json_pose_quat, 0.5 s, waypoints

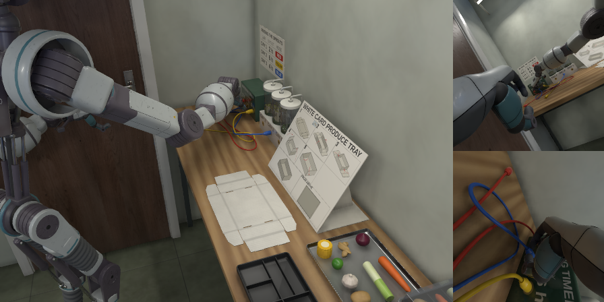R 979 -276 841, 48 -38 -79, 65 75 4, 4, tips 25 41 133, 27 74 135, 9 56 78. L 476 109 928, 54 -46 -71, -54 46 -71, 16, tips 24 -32 133, 26 -84 135, 8 -54 93. Base. Camera -654 -1138 1730, 73 44 -53, 48 -87 -6
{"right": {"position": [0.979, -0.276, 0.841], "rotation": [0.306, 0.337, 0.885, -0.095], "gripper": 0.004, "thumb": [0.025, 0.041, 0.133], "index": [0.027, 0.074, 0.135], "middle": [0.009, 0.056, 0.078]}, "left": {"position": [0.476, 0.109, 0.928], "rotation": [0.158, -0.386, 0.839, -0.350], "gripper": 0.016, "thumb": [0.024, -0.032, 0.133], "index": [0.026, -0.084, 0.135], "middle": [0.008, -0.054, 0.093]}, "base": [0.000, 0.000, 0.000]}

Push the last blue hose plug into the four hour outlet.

{"right": {"position": [0.987, -0.282, 0.841], "rotation": [0.306, 0.340, 0.884, -0.097], "gripper": 0.000, "thumb": [0.028, 0.056, 0.125], "index": [0.029, 0.061, 0.128]}, "left": {"position": [0.476, 0.110, 0.928], "index": [0.026, -0.083, 0.134]}}
